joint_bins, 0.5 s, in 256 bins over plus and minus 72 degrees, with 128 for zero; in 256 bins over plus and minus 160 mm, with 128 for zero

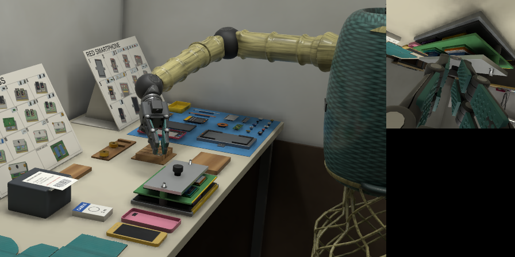R joints 86 31 81 100 142 45 -73, 658 154 903, -33 80 -50, -92 -38 0, 14. Torso joints 593. Base. Camera 373 1862 1494, 11 -95 -30, -99 -13 7

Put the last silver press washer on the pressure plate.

131 133 124 147 122 116 139 30 128 128 128 128
